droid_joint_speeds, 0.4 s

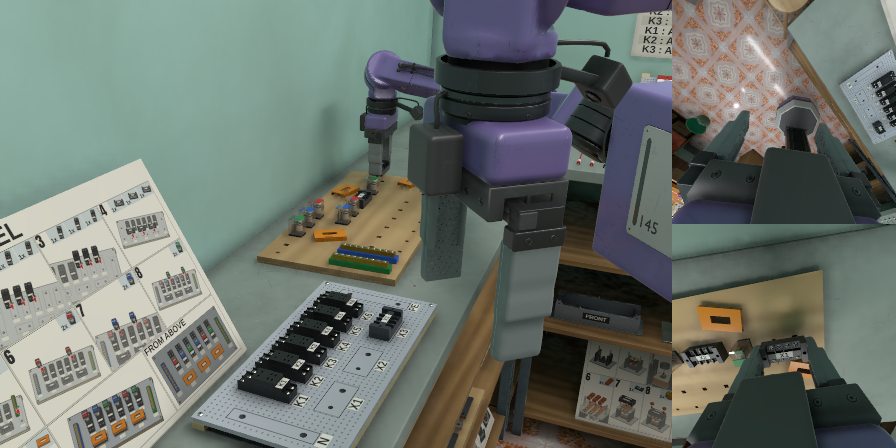R joints 124 108 70 56 -66 -116 25, 217 -807 58, 1 0 -100, -60 -80 0, 59. L joints 155 16 20 74 11 -105 46, 542 249 330, 0 0 -100, 0 -100 0, 94. Torso joints 722. Camera 743 604 549, -26 -88 -39, -96 29 1

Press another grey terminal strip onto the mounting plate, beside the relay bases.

[-0.22, 0.22, 0.31, 0.87, 0.34, -0.43, 0.86, 0.47, 0.00, 0.00, 0.00, -0.01, 0.00, 0.00, 0.00, 0.00, 0.000]
